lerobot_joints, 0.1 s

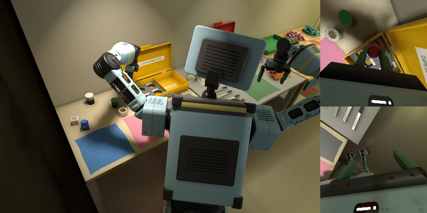R joints 37 130 32 108 139 -102 35, 359 -346 1111, 0 0 -100, 0 -100 0, 110. L joints 18 134 11 100 122 -76 103, 481 457 952, 0 14 -99, 100 -9 -1, 35. Torso joints 271. Base. Camera -641 172 1742, 74 5 -67, 10 -99 4
{"right_j1.pos": 37.0, "right_j2.pos": 129.6, "right_j3.pos": 31.9, "right_j4.pos": 108.1, "right_j5.pos": 139.1, "right_j6.pos": -102.2, "right_j7.pos": 34.9, "right_grip.pos": 100, "left_j1.pos": 18.2, "left_j2.pos": 134.0, "left_j3.pos": 11.1, "left_j4.pos": 100.3, "left_j5.pos": 122.4, "left_j6.pos": -76.1, "left_j7.pos": 102.8, "left_grip.pos": 32, "t1.pos": 271.2, "forward.pos": 0.0, "left.pos": 0.0, "turn_left.pos": 0.0}

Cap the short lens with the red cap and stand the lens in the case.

{"right_j1.pos": 37.1, "right_j2.pos": 129.6, "right_j3.pos": 31.9, "right_j4.pos": 108.0, "right_j5.pos": 139.2, "right_j6.pos": -102.3, "right_j7.pos": 34.9, "right_grip.pos": 100, "left_j1.pos": 14.3, "left_j2.pos": 133.8, "left_j3.pos": 15.1, "left_j4.pos": 99.2, "left_j5.pos": 121.3, "left_j6.pos": -76.2, "left_j7.pos": 104.8, "left_grip.pos": 0, "t1.pos": 270.1, "forward.pos": -0.1, "left.pos": 0.0, "turn_left.pos": 0.0}
